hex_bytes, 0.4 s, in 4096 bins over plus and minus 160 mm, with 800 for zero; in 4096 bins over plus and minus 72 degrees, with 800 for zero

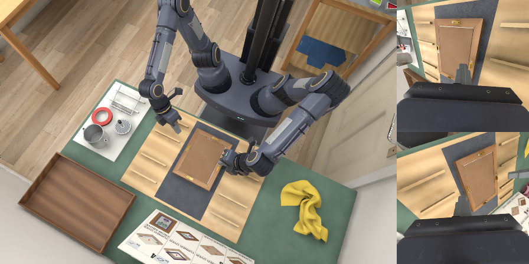R -86 1011 416, 36 87 -34, 63 -50 -59, 0. L 91 1026 285, -47 84 25, 75 53 -39, 0. Base. Camera 1113, 0 93 37, 100 0 0

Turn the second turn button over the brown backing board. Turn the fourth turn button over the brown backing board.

8278D3A4D7F58AA6CEFED6CE8E68987CD8027FFFFF800800800
